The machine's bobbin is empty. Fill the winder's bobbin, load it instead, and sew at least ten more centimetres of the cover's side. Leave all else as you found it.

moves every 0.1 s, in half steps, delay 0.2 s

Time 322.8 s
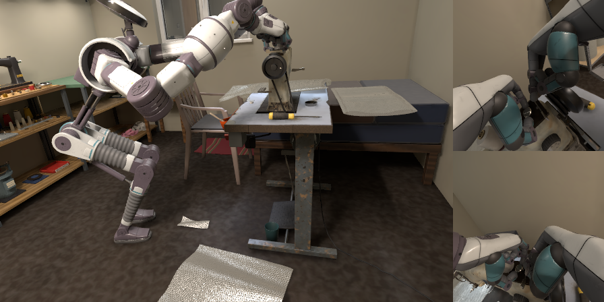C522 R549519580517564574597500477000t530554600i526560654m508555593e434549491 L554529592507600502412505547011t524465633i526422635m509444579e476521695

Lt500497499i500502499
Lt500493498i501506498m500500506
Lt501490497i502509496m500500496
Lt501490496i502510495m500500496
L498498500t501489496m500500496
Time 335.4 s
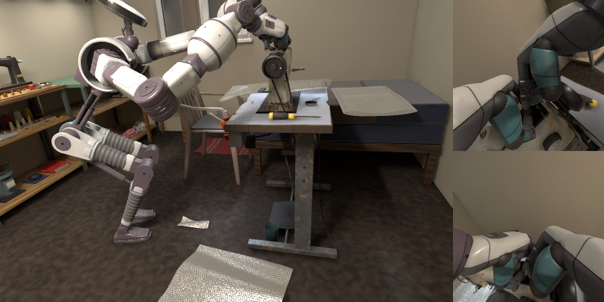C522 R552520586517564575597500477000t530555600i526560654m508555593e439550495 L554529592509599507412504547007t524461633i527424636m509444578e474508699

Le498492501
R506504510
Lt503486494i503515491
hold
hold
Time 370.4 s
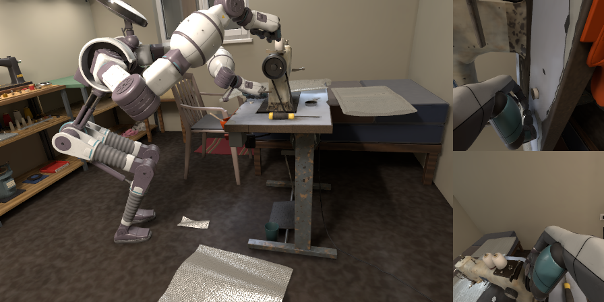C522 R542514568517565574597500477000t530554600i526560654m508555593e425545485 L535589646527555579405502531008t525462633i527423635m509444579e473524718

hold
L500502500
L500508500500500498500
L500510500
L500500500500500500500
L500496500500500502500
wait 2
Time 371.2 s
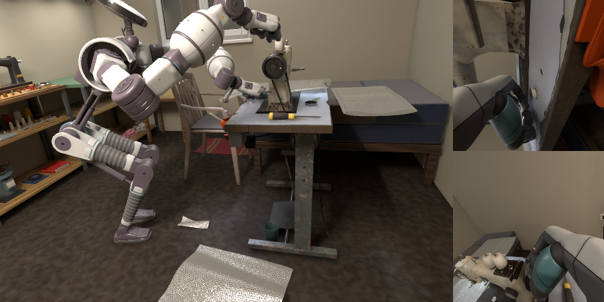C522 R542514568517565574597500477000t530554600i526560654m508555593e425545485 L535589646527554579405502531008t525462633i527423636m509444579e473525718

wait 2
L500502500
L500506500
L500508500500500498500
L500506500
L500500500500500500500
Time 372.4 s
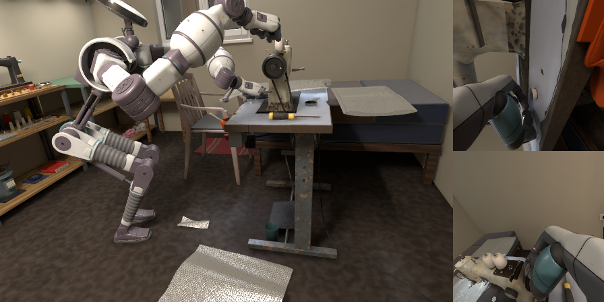C522 R542514568517565574597500477000t530554600i526560654m508555593e425545485 L535590646527555579405502531008t525462633i527423636m509444579e473525718

Lt500497499i500503499
Lt501500500i500501500
Lt500501500i500499500
hold
Lt500502500i500498500
Lt500504500i500496500m500501505
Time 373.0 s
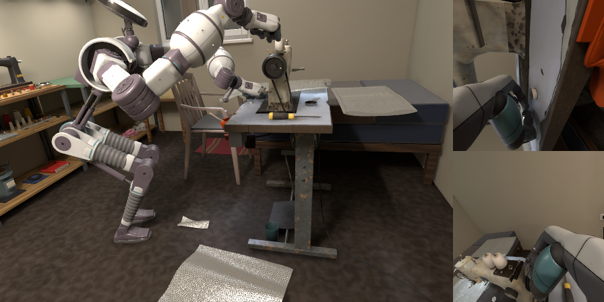C522 R542514568517565574597500477000t530554600i526560654m508555593e425545485 L535590646527555579405502531008t525462633i527423636m509444579e473525718

Lt499504500i499495499m500502509
Lm500502509
Li499498500m500500507
Lm500499505
hold
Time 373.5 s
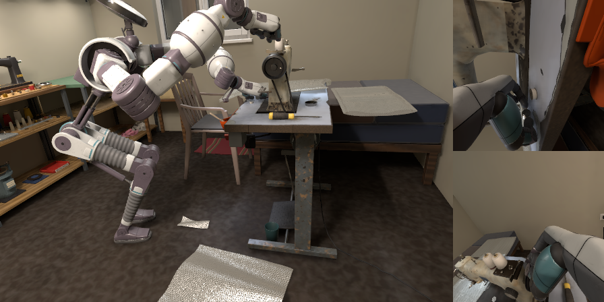C522 R542514568517565574597500477000t530554600i526560654m508555593e425545485 L535590646527555579405502531014t524466633i526417635m509446588e473525718

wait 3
Lm499500501
hold
hold
L500496502491500502500
L501494504483500504500
L502490509473500508500
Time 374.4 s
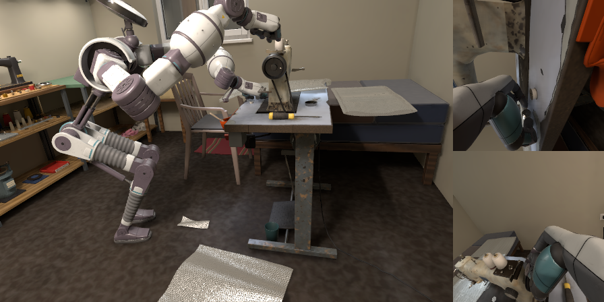C522 R542514568517565574597500477000t530554600i526560654m508555593e425545485 L535590646527555579405502531015t524467633i526417635m508445593e473525719

L504490511467500511500
L504488511460500511500e480512567
L504490511461500509500e478514567
L502492509461500509500e476518564
L501496506460500511500
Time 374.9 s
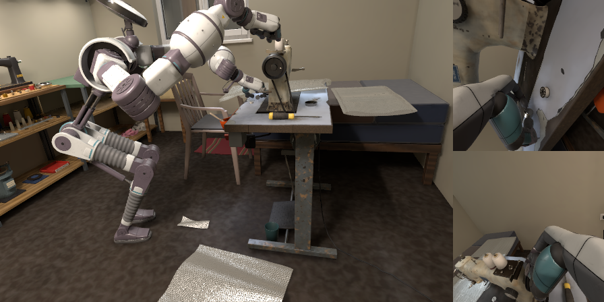C522 R542514568517565574597500477000t530554600i526560654m508555593e425546485 L535588647522576562405503531015t524467633i526417635m508445593e469528734

L502496507460500511500
L503498505460500511500
L501500504462500512500
L501502504462500512500e471528551
L501502504460500511500
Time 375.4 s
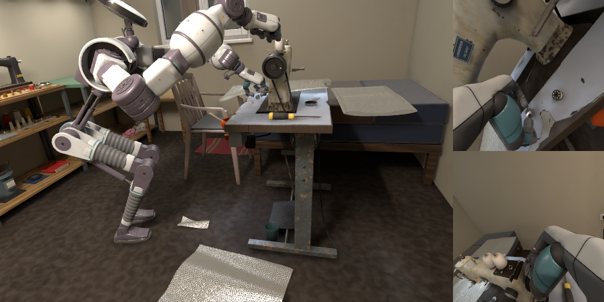C522 R542514568517565574597500477000t530554600i526560654m508555593e425546485 L535588647514593533405504529015t524467633i526417635m508445593e463536748

L501502504460500511500
L501502504460500511500
L501502504463500510500
L501502504467500509500e474524533
L501504502476500507500
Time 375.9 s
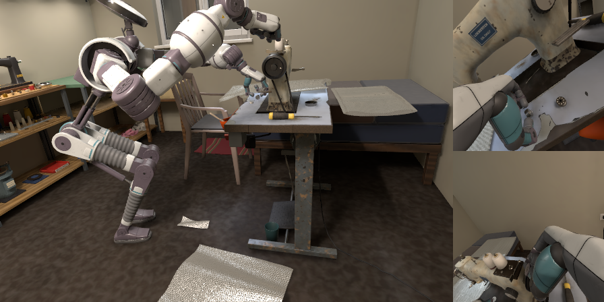C522 R542514568517565574597500477000t530554600i526560654m508555593e425546485 L535588646504600500404504528015t524467633i526417635m508445593e455544759

L502502500485500503500
hold
hold
hold
L500502500498490501500
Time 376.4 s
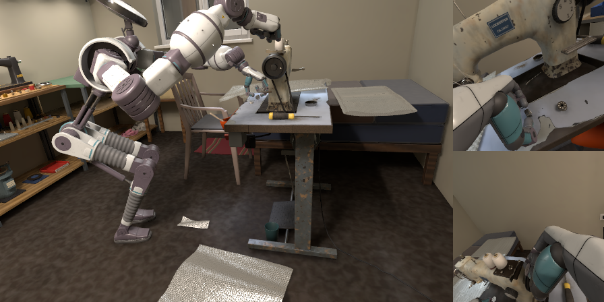C522 R542514568517565574597500477000t530554600i526560654m508555593e425545485 L535589646501599485404505528015t524467633i526417635m508445593e452547762

L500506498498480501500
L500508498496474501500
L500508498496476501500
L500506500498484501500
hold
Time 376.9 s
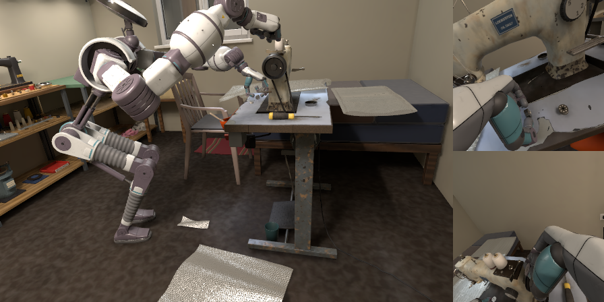C522 R542514568517565574597500477000t530554600i526560654m508555593e425545485 L535590646502599483401504514015t524467633i526417635m508445593e453549761

hold
hold
L500504500
L500508500
L500512500
L502512500500502498500
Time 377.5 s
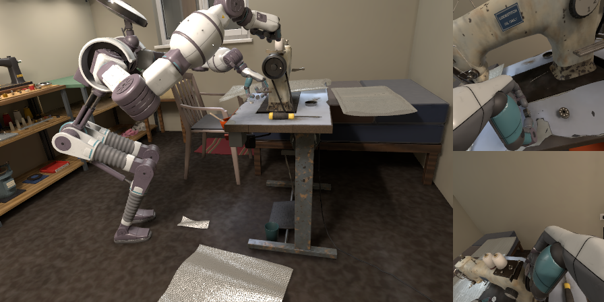C522 R542514568517565574597500477000t530554600i526560654m508555593e425545485 L535591646502598483401504510015t524467633i526417635m508445593e453550760

L500510500
L500506502
L500500500
Lt500501501
hold
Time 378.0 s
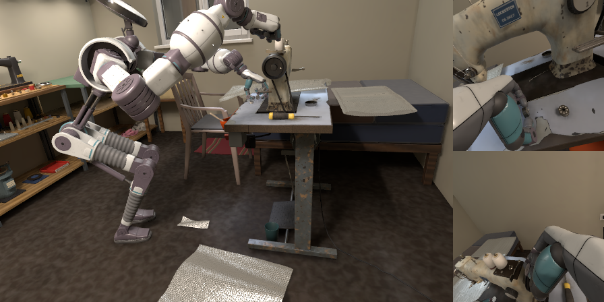C522 R542514568517565574597500477000t530554600i526560654m508555593e425545485 L535592646503598483401505511015t524466633i526417635m508445593e453551760

hold
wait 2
L500500502500498502500
L501498502
hold
hold
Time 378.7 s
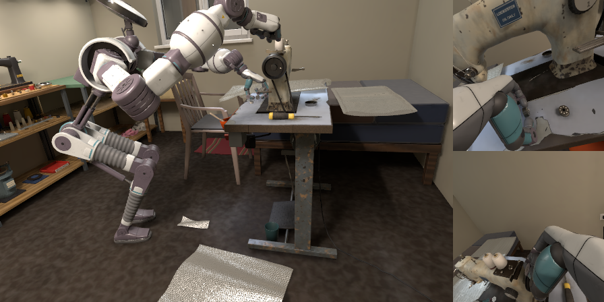C522 R542514568517565574597500477000t530554600i526560654m508555593e425545485 L535592646502598483401504510015t524467633i526417635m508445593e453551760

hold
Lt500496500i501504500
Lt500495500i501505500
Li501505500
Li500505500
Lt500502499i500501499m500500499
Lt500499498i500503498m501500497
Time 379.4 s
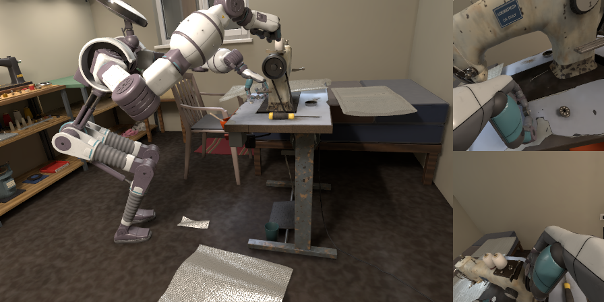C522 R542514568517565574597500477000t530554600i526560654m508555593e425545485 L536592646502598483401504510009t524463634i526421636m508445593e453551760

Lm501501496
Lt501496499i501504499m500500496
Lm500500496
Lm500500496
Lt500496499i500504499m500500496
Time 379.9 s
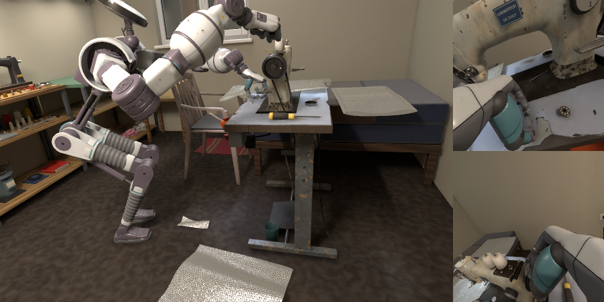C522 R542514568517565574597500477000t530554600i526560654m508555593e425545485 L536592646502598483401504510009t524464633i527423635m509446588e453551760

Lm500500496
Lt500495499m500500496
hold
Lm500499497
hold
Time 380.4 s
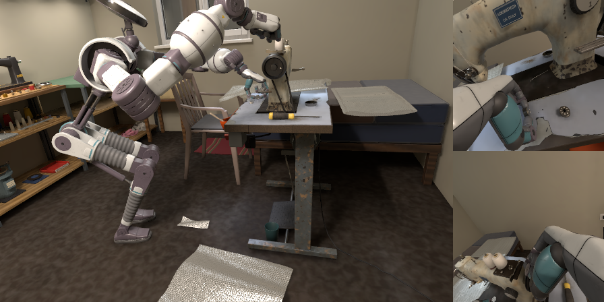C522 R542514568517565574597500477000t530554600i526560654m508555593e425545485 L536592646502598483401504510008t524463633i526423635m509445582e453551760

hold
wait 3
L500498498506504499500
L499496496513508497500
L498492491524512495500
L498492491530516493500
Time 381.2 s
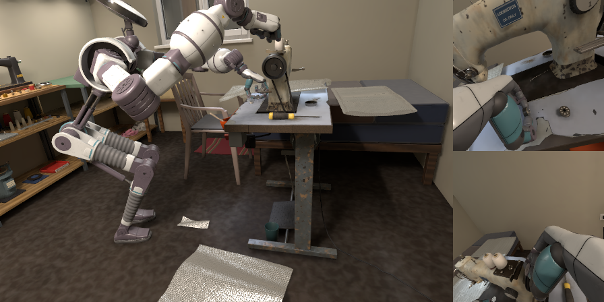C522 R542514568517565574597500477000t530554600i526560654m508555593e425545485 L536592646502599485401504511009t524463633i526423636m509444579e454549759

L498490489532516493500
L498492491532516493500e526460469
L496492489535512492500
L496494489537510492500
L495496486537506492500
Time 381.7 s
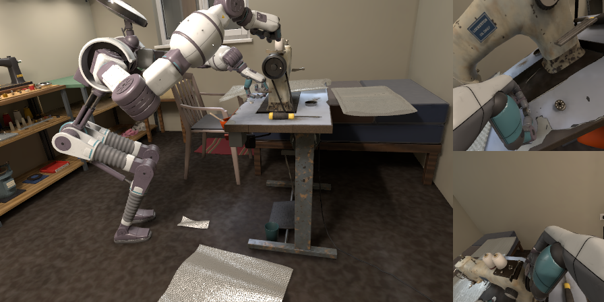C522 R542514568517565574597500477000t530554600i526560654m508555593e425546485 L535590645508599510403505525009t524463633i526423636m509444579e460541752

L496498489537502490500
L496500491537500490500e528468445
L496502491537500490500e526468442
L496500489535500490500e524468442
L495504488536500488500e523474440
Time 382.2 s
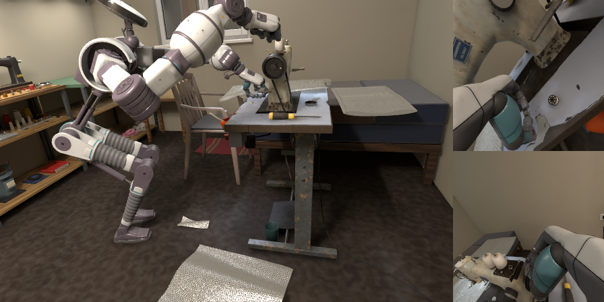C522 R542514568517565574597500477000t530554600i526560654m508555593e425545485 L535589644516590540405504530009t524463633i526423636m509444579e467533739

L496502491538500488500e523476438
L496504491537500490500e521478437
L496502491537500490500e519480437
L496502491535500490500e515480438
L496502493531500491500
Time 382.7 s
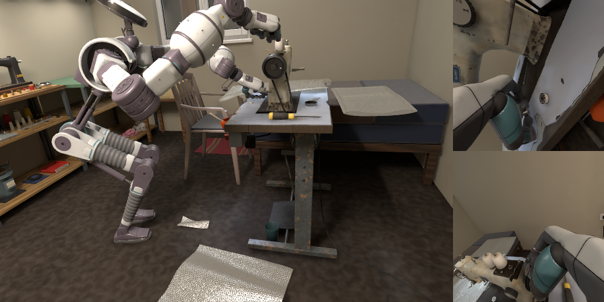C522 R542514568517565574597500477000t530554600i526560654m508555593e425546485 L534589643524571566405503531009t524463633i526423636m509444579e472527724

L497502495522500493500
L499502498513500497500
L500502500
hold
hold
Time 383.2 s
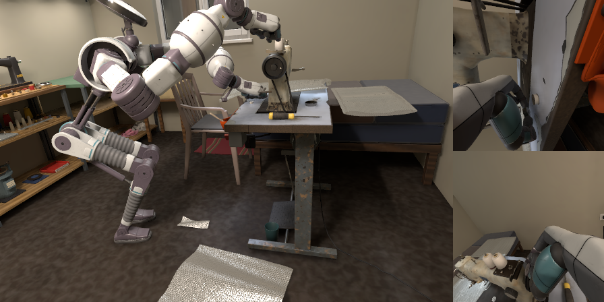C522 R542514568517565574597500477000t530554600i526560654m508555593e424545485 L534588642528555579405503532009t524463633i526423636m509444579e474525716

hold
L500502500
L500508500
L500512500500498500500
L499514498
L499512498
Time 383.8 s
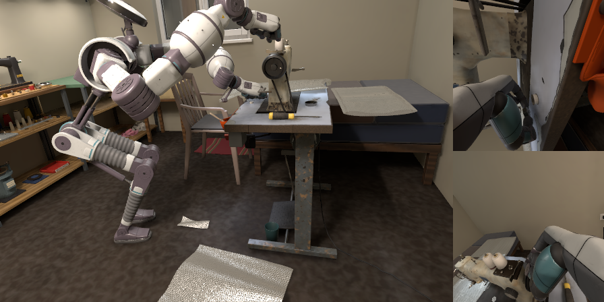C522 R542514568517565574597500477000t530554600i526560654m508555593e424545485 L534590642527555579405503531009t524463633i526423636m509444579e474526715

L500500500
hold
hold
hold
hold
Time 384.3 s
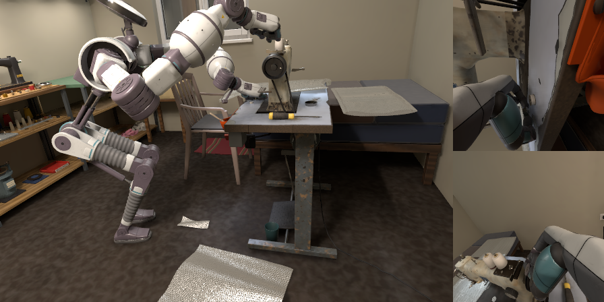C522 R542514568517565574597500477000t530554600i526560654m508555593e424545485 L534590642527555579405503531009t524463633i526423636m509444579e474527715

hold
Lt501497499m500500499
Lt500499500i500501500m500500499
Lt500501500i500499500m500500501
Lm500500501
Lt500501500i500499500
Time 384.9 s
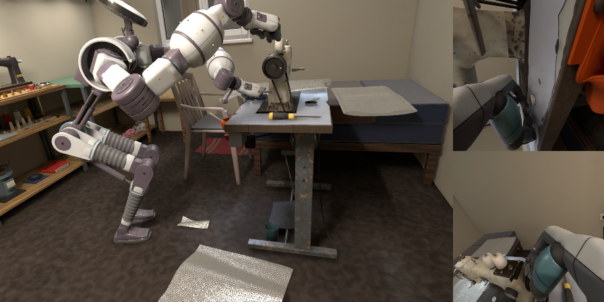C522 R542514568517565574597500477000t530554600i526560654m508555593e424545485 L534590642527555579405503531010t524464634i526422636m509444579e474527715

Li500499500
Lt500503501i500497500
Lt500506502i499493500m500501503
Lt500506501i499493499m500501507
Lt501504500i500497500m500501509
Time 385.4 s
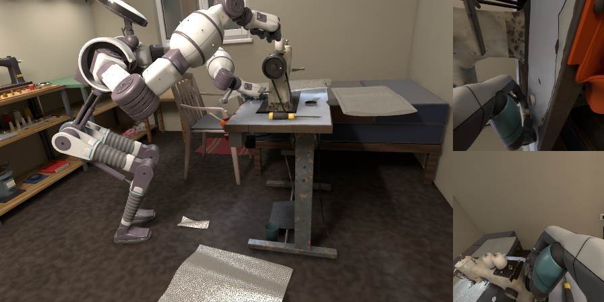C522 R542514568517565574597500477000t530554600i526560654m508555593e424545485 L534590642527555579405503531015t523467634i526418636m509445580e474527715

Lt501502499i500501500m500500508
Lt501501498m500500506
hold
Lt501499499
Lt500498501m500500501
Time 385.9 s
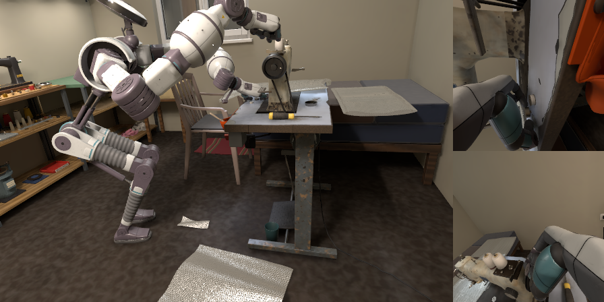C522 R542514568517565574597500477000t530554600i526560654m508555593e424545485 L534590642527555579405503531020t524471632i525416635m509446592e474527715

Lt500497501
Lt500497500
Lt500498500
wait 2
L499496498493500502500
L499490498485500505500
L500486498473502508500
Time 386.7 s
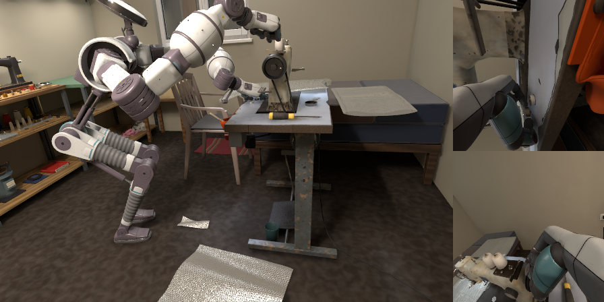C522 R542514568517565574597500477000t530554600i526560654m508555593e424545485 L534590642527555579405503531016t524468633i525416635m509446593e474527716

L500484500467500509500
L500486502465500510500e485512554
L500490502463500510500e485514556
L501494502463500510500e483518555
L501496502463500510500
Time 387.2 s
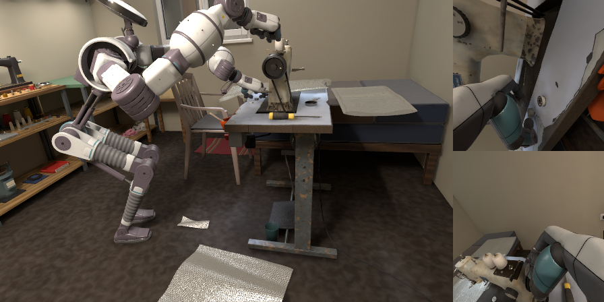C522 R542514568518565574597500477000t530554600i526560654m508555593e424545485 L533587641522577560405504531016t524468633i525416635m509446593e471529728

L501494502465500510500
L499498504464500512500
L501498502462500512500
L501500502463500510500e475528552
L501500502463500510500
